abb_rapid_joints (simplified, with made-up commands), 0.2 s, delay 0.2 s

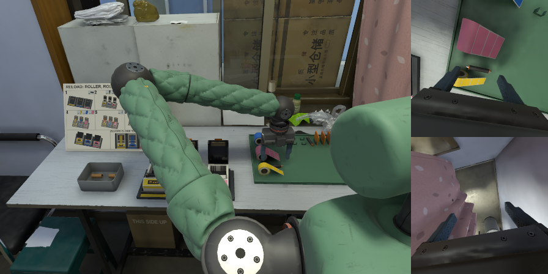R joints -29 128 28 94 122 -82 20, 755 -520 277, 0 0 -100, 0 -100 0, 110. L joints 114 36 -116 120 101 -71 85, 642 75 60, 0 0 -100, 12 -99 0, 85. Torso joints 457. Base. Camera -219 263 726, 83 8 -56, 6 -100 -4
T_ROB_R: MoveAbsJ [-29.2,127.7,28.4,93.8,121.9,-81.8,20.2], v10, fine, tool0;
T_ROB_R: g_MoveTo 110.0;
T_ROB_L: MoveAbsJ [113.9,36.0,-115.7,119.9,101.1,-71.1,84.8], v10, fine, tool0;
T_ROB_L: g_MoveTo 84.8;
Set_torso [456.7];
Set_base [0.0,0.0,0.0];

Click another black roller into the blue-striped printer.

T_ROB_L: MoveAbsJ [113.6,35.8,-115.8,119.8,100.7,-70.9,85.0], v10, fine, tool0;
